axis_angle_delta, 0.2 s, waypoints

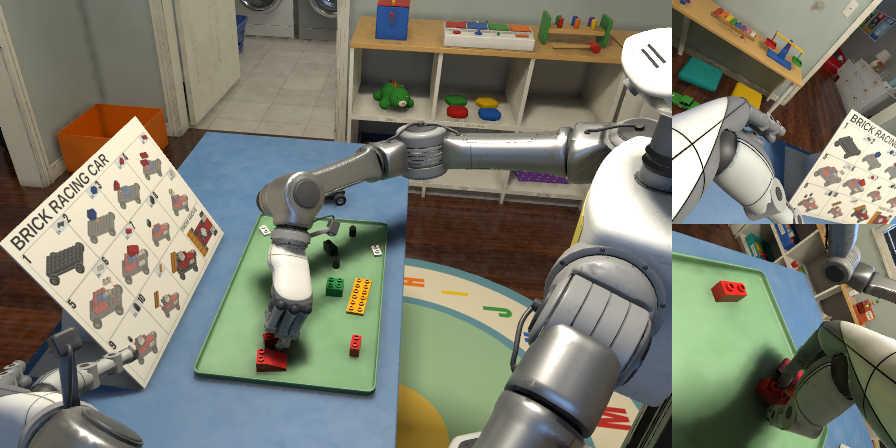R 510 259 786, 24 28 -93, -75 66 0, 13, tips 15 29 134, 16 71 136, 7 45 78, -11 43 71. L 537 579 995, 47 -79 -40, -77 -59 26, 104, tips 9 10 133, 25 -112 135, 6 -113 135, -11 -113 131. Camera 88 778 1459, 43 -71 -56, -85 -53 2

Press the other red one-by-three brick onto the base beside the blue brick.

right position: 0.0 0.0 1.5; gripper: 1.3; thumb: 0.0 0.0 0.0; index: 0.0 0.0 0.0; middle: -0.1 0.1 0.2; ring: 0.0 0.0 0.1
left position: 0.0 0.0 0.0
